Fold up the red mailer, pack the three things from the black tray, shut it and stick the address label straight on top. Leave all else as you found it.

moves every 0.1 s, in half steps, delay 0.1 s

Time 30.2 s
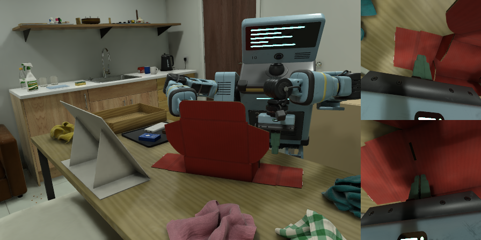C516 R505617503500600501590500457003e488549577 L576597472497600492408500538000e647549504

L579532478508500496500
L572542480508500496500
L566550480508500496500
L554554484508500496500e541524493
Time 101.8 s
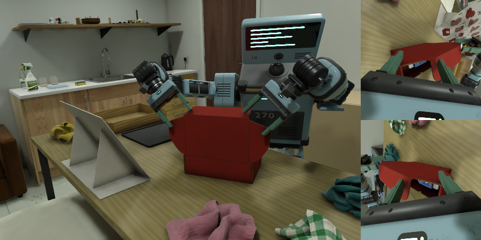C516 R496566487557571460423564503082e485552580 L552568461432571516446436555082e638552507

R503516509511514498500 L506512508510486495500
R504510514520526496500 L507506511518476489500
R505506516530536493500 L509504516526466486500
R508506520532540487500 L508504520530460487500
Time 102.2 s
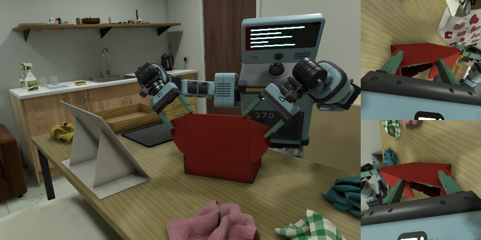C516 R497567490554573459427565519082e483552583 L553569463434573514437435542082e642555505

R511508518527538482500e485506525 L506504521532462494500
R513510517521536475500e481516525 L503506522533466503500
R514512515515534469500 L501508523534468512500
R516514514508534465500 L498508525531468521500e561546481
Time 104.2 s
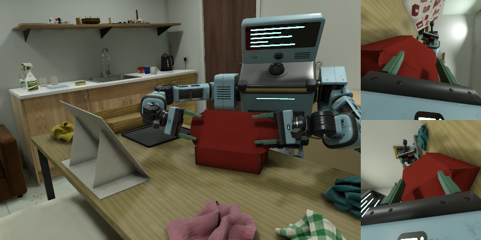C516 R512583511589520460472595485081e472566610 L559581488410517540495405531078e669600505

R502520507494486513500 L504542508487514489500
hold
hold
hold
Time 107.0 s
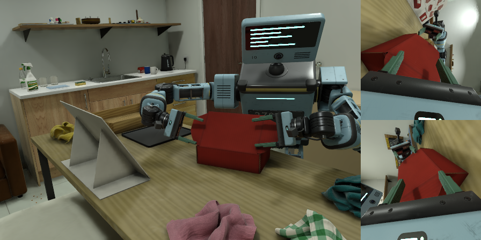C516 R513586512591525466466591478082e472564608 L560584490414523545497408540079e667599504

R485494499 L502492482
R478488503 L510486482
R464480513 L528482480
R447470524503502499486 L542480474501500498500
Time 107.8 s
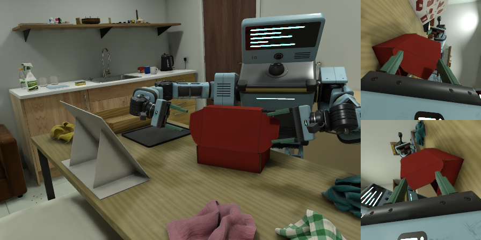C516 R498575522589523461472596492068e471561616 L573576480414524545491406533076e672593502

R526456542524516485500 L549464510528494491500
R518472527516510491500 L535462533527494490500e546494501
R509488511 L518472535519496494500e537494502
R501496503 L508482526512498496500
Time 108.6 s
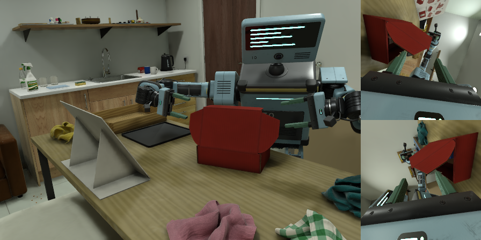C516 R502566530586521455481598510068e471561630 L583567485414521546482402510068e684591502

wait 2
R511498491 L490498505500498500500
R523498482 L480498510
R523500487 L481500513
R520504498 L489504515
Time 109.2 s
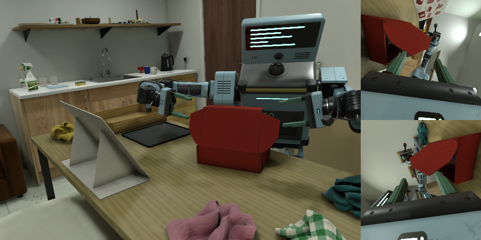C516 R505566528587521455481598509068e471561629 L581567486413521545482402509068e683591502

R521508511 L494508523
R528510518 L497512533
R536512518501498498500 L493514540
R541512516 L488514542
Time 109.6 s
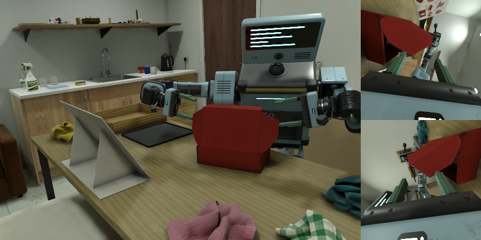C516 R510567529586521454481598510068e471561631 L580568491413521545481402510068e684593503

R543512510 L480514542
R545510505500500500500 L473512542
R546508496 L468508538
R543506491 L466504531
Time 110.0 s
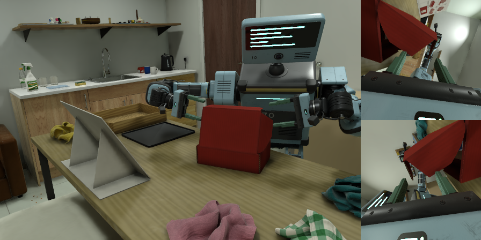C516 R519570532587521455481598510068e471562634 L576570500413521545481402510068e685596504

R535504491 L471504524
R526504492 L478504516
R516502495 L487502508
L495500503
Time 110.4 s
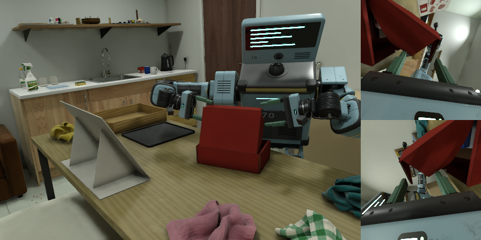C516 R526571530587521455481598510068e471562632 L570571505413521545481402510068e681597504

hold
hold
R501508498500502500500 L497508497
R503516497e499512502 L498516493499502502500e496504501
R506526502500502500500 L500528500e505512504
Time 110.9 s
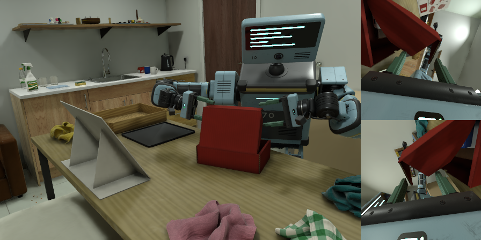C516 R527571529587521455481598510068e471562632 L570572505413521545481402510068e681597504

R508534509 L504534508500502500500
R508538515 L508540513
R506542519 L510542514
R502542518 L513540513
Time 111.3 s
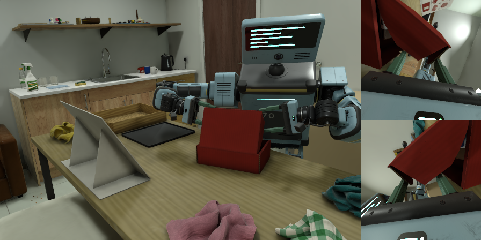C516 R528578531586521454481598510068e471565633 L571579506414521546482402510068e683601505

R497534514 L513534506
R497520508 L508520501
hold
hold
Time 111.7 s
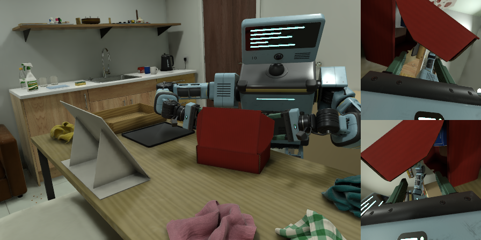C516 R528585534586521454481598510068e472566636 L573586508414521546482402510068e686605508

hold
hold
hold
R487498508 L513498494
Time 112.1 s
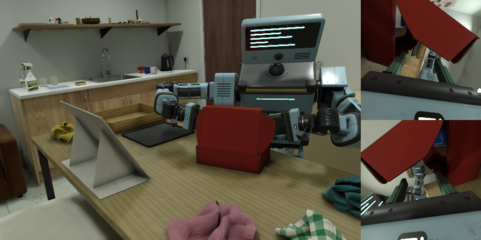C516 R528585534586521454481598510068e472566636 L573586508414521547482402510068e686605508

R471494518 L530496487
R449490527 L553492476
R432488534503500499500 L565488465503500499500
R425482523517500493500 L558480452516500491500
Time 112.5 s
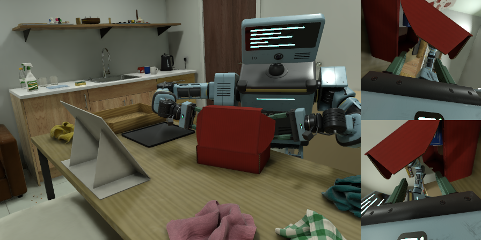C516 R522584537586521454481598510068e472567640 L579585505414521546482402510068e690605508

R427474503532498486500 L538472443530500481500e504458482
R441466469544498483500 L505464434539502473500
R459460440547498480500 L474460432543502472500
R481462424547498480500 L452462444543502472500
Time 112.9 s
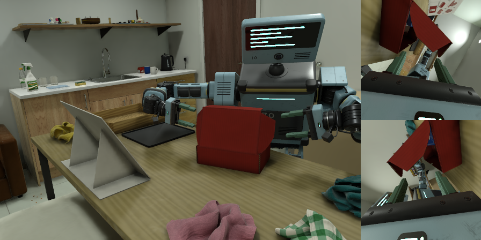C516 R507578538588523459490595530068e472565638 L587579493417522551470405492068e691597505

R498466423544498483500 L441468457538500475500
R521480437527500490500e503484423 L436482483522500484500
R539494454 L439494505508500494500
R542502474 L452502522
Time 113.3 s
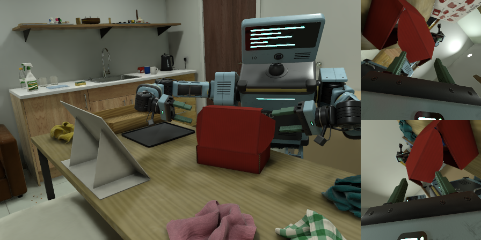C516 R506571523592522467500583556068e471559618 L576572484421522558454417469068e673587500

R542502489 L468502527
R538504494 L476504528
R534506494 L477504524
R528506499497500501500 L480506523497498501500
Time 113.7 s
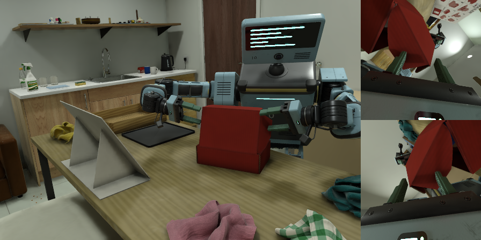C516 R515572519591522466501583556068e472559615 L568573489421522558454417469068e669588500

R525508506492500504500 L488508523492500504500e510504501
R522512516487500508500 L499512527487500508500
R520514522482500509500 L507514528484500509500
R513510517 L508510520489500507500
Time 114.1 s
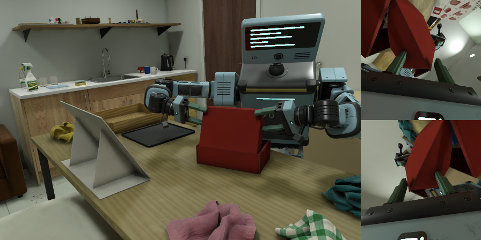C516 R520574520591524465498586552068e471559617 L565574494421523556456414473068e670589501

L503504509495500503500
L499500502
L498500499
R500500500497500501500
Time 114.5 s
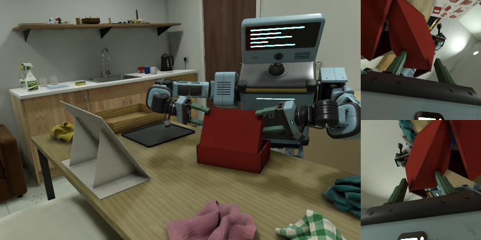C516 R522575523590524464496588547068e471560620 L566576497420524555458412478068e673591501

R504504506492500504500 L502506507494500504500
R508510513485500508500 L506512515486498510500
R512520521475498513500 L509520522475498513500
R514528526467498516500 L512526527467500516500
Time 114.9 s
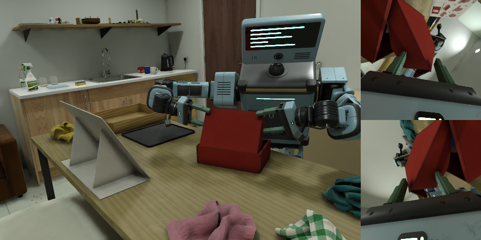C516 R523576525589525462491591540068e471560622 L567577499418524553463409484068e675593502

R514532528465500518500 L514532528464502519500
R513534525465500518500 L513534525466500520500
R508528520470500515500 L511530518471500518500
R503522516477500511500 L509522511477500511500
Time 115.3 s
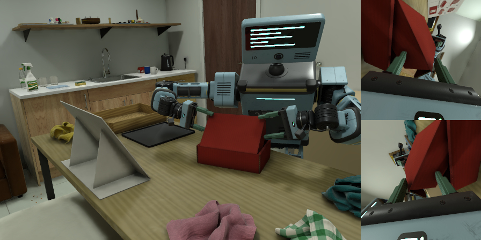C516 R526583530585526455478596515068e471564631 L570584504415526546475403509068e682599505

R501512509487498506500 L504512506487500506500
hold
hold
hold
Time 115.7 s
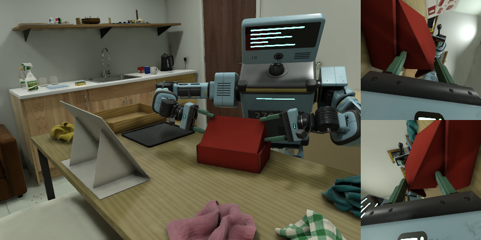C516 R526585531585526454474596508068e471565634 L571586505414526544480404517068e685602506

L512496496505498497522
L523490493511496493500
L532484492527488482500e537472496
L535482495544478470500
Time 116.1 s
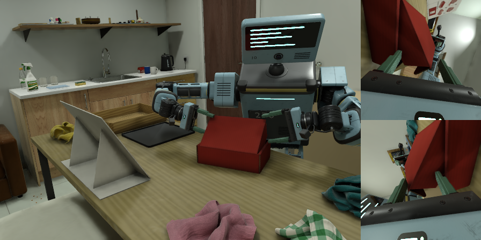C516 R526585531585526454474596508068e471565634 L575584504414527543473404506090e689599506

L530484498552472465500
L520486503555472464500
L513488506556472464500
L508490507557472462500
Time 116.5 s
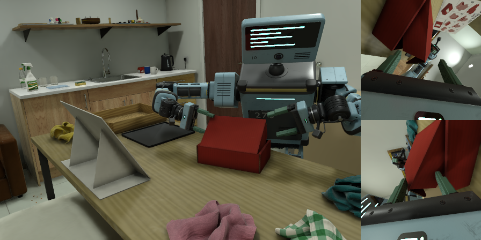C516 R526585531585526454474596508068e471565634 L580581504414534537454417468090e695593505

L503496509557472462500
L496498511555472462500e501454490
L487498514555470462500e489452488
L477498518555472464500e479458487
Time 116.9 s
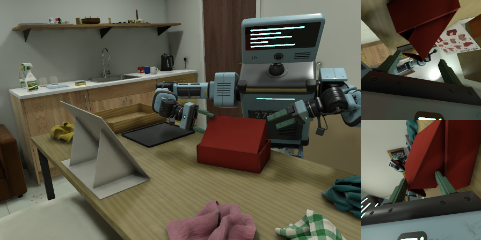C516 R526585531585526454474596508068e471565634 L580580506417544535446454430090e697583503

L463500523546476469500
L451502528535482478500
L447504526519490487500
L451508519505496497491
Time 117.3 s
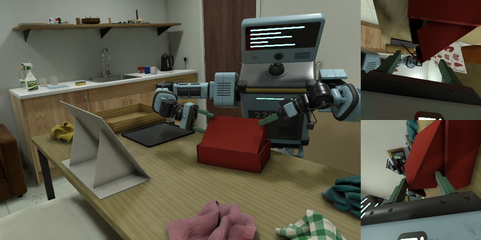C516 R526585531585526454474596508068e471565634 L571580511421549537453489413090e689576500

L467508510492500504500
L482508502482500509470
L492510499477500513500
L496514499471500516478
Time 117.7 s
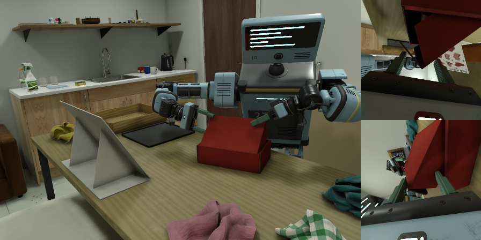C516 R526585531585526454474596508068e471565634 L565582514419549532454481413060e683576499

L498516499469500517500
L501518503470500515500
L500512500482500511497e514502503
L500508500492500504490
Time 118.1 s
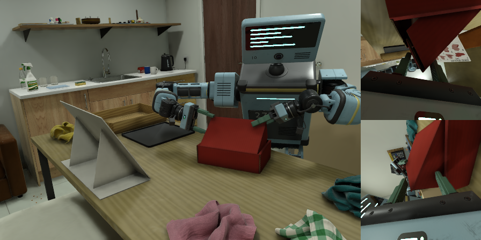C516 R526585532585526454474596508068e471565634 L565585514413545522457458420044e687578500

L500504500
L500502500501500498508
hold
hold
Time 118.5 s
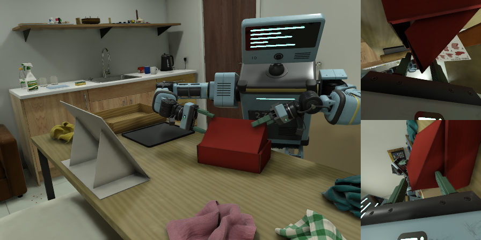C516 R526585531585526454474596508068e471565634 L565585513413545522458456421046e688577500

hold
R492496506 L504508501495502503500
R478488514 L507514504490504505500
R463478523 L508524507482504509500
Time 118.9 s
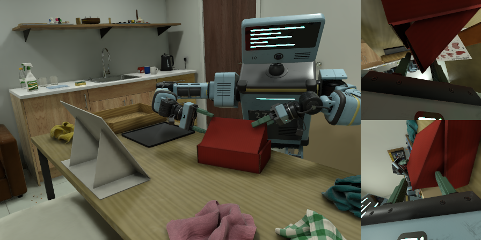C516 R525585532585526454474596508068e471565634 L565586514413544522457454422046e688578500

R453472526498504499460 L508528509479502512500
R449470502493516496460 L506532508479500512500
R444470473489532490460 L506528506483500507506
R423466453484550486472 L508520507507498492500
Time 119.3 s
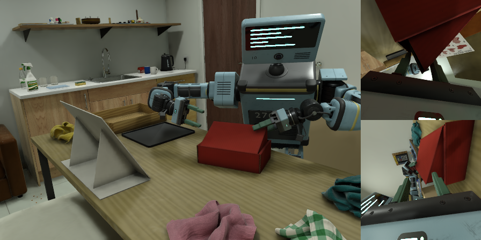C516 R514579535581523446477597506046e472566641 L566591516410539517461440430047e692582501

R398462446480562485500 L509510510532496475507
R377464456480568485500 L511504512544496469500
R365472469484570486500 L511504512546500469509e481484494
R355480485487572487500e514508541 L509506511542500476500e487492496
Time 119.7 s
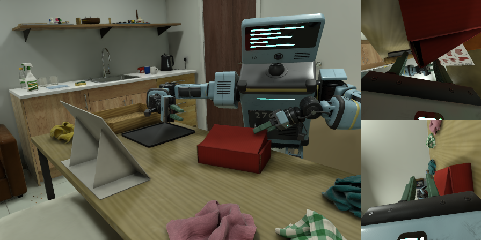C516 R491571525550505414490599500025e474569648 L568593518417549525454464419067e690581501

R352488501491572489500 L506508508533500484500
R352498520496570488500 L504514508523500489500
R355502535498566489500 L503516505517500493500
R359514549502564488500 L501518503513500494500
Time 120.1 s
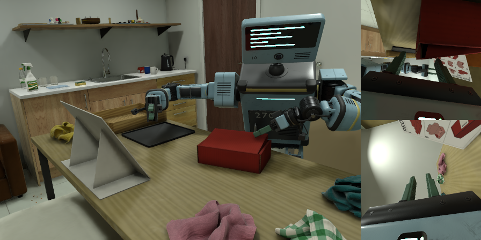C516 R460568527502497400498600497025e477571656 L569595519422551536452488413069e688581500

R366524560504564487500 L500518500508502494503
R374532573506562487500 L498518499505502497500
R383538583509560486500e516506529 L498516499504500499500
R395544593511558485500e516504529 L500514500
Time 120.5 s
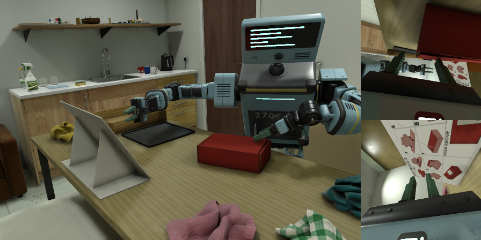C516 R432573542457502410506600499025e481572664 L569598520424551540451494413072e687583501

R405550601514556484500 L500514500
R416554611516554484500
R430556614518552483500
R446552602517546482500e516506522
